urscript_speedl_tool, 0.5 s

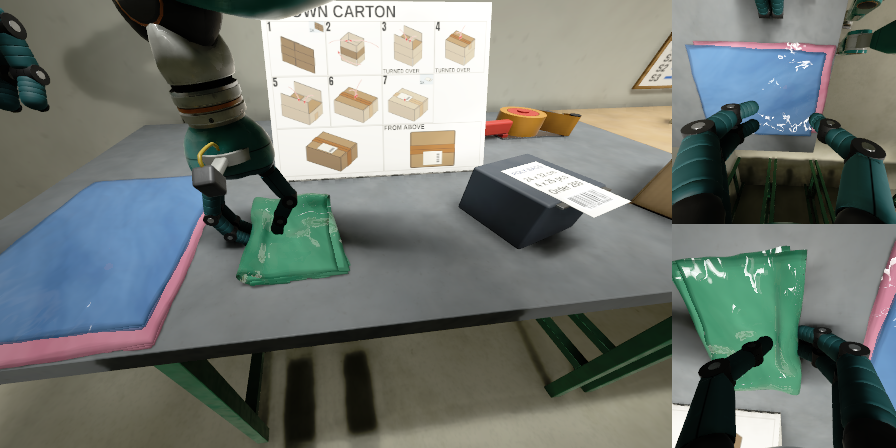R -105 218 248, 9 100 2, -98 9 -16, 24, tips 0 -21 146, 12 21 147, -12 21 147. L -278 46 197, 0 100 0, 12 0 -99, 55, tips 0 37 145, 12 -36 147, -12 -36 147. Base. Head -7 40. Camera 236, 0 65 76, 100 0 0

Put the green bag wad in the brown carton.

speedl(in_tool([0.000, -0.009, 0.002, 0.00, 0.00, 0.00]), a=5) # right
rq_move(255) # right
set_thumb([0.000, 0.014, 0.001]) # right
set_index([0.000, -0.013, 0.000]) # right
set_middle([0.000, -0.012, 0.001]) # right
speedl(in_tool([0.000, 0.000, 0.000, 0.00, 0.00, 0.00]), a=5) # left
rq_move(142) # left
set_thumb([0.000, 0.000, 0.000]) # left
set_index([0.000, 0.000, 0.000]) # left
set_middle([0.000, 0.000, 0.000]) # left
set_base([0.000, 0.000, 0.000])
set_head([0.00, 0.00])
